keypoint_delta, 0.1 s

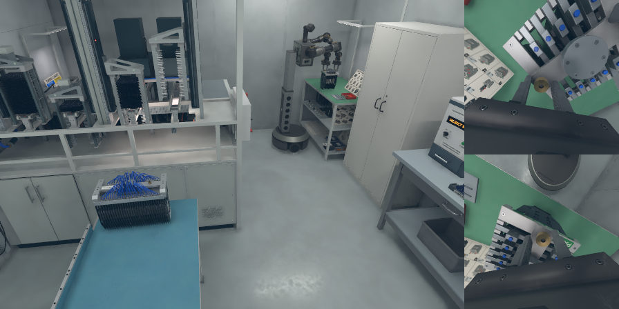R 1294 984 3960, 0 100 0, -74 0 67, 40. L 1453 986 3981, 0 100 0, -70 0 71, 40. Base. Camera 1252, 0 51 86, 100 1 0

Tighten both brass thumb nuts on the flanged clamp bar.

R500500502504500505494500493 L500499500495500495505500506 B500500500
